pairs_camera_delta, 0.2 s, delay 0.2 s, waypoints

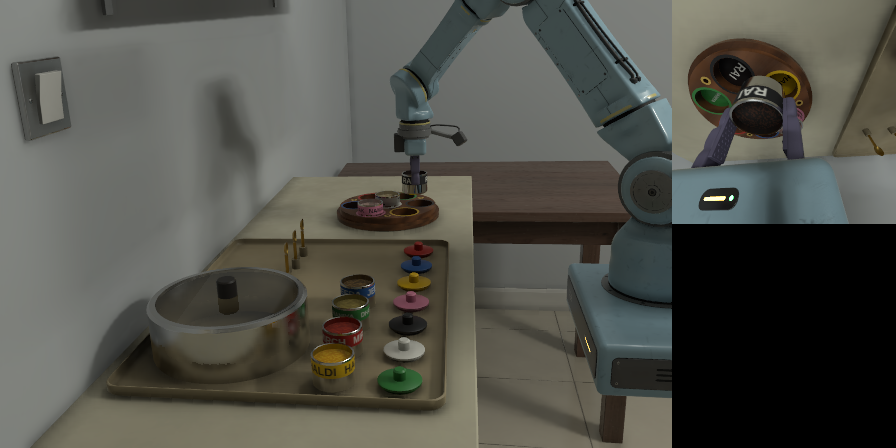R 166 -96 1442, 4 95 30, -7 30 -95, 53. Base. Camera 457, -5 -95 -30

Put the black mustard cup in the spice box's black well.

position x=+17 y=-5 z=+47 rotation rx=+0.3 ry=+0.4 rz=+0.1 grip=-10 | base forward=+0 left=-1 turn_left=+0.0
